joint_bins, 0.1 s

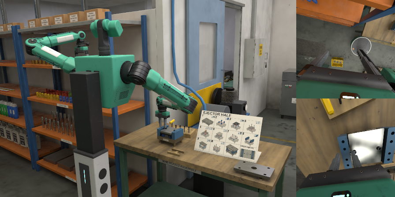R joints 50 26 -76 91 -126 86 67, 545 -93 126, 0 0 -100, -9 -100 0, 36. L joints 42 122 -18 120 125 -100 17, 301 504 642, 0 0 -100, 0 -100 0, 110. Torso joints 867. Base. Camera -1069 -1122 773, 79 57 -22, 58 -82 -4

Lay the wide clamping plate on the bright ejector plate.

129 130 129 131 130 130 129 83 128 128 128 128 128 128 128 255 128 128 128 128
